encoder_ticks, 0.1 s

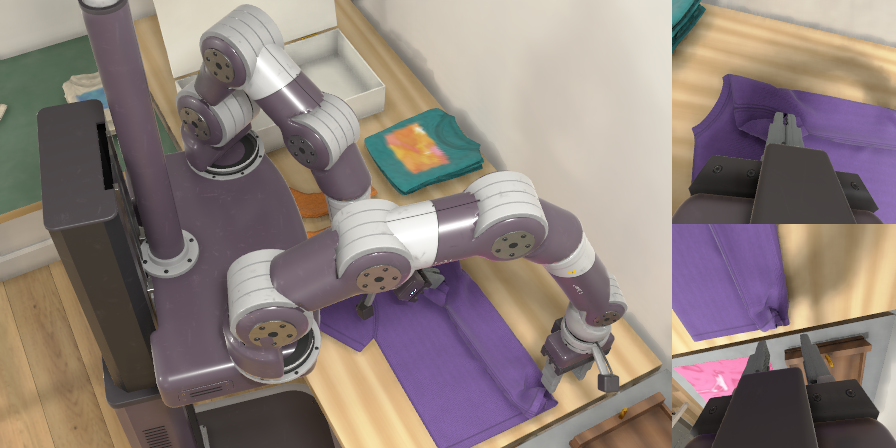R joints 8 56 10 82 -1 33 -107, 518 -254 105, -1 0 -100, 99 17 -1, 46. L joints -51 24 86 63 -109 45 170, 391 15 61, 72 17 -68, 22 -97 -1, 5. Torso joints 775. Base. Camera -11 -793 1313, 16 61 -78, 97 -26 0
2137,2685,2161,2983,2041,2418,832,46,1465,2324,3025,2761,808,2559,3981,5,775,0,0,2048

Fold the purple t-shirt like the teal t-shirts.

2137,2685,2161,2983,2041,2418,832,46,1463,2331,3030,2754,805,2552,3990,7,775,0,0,2048
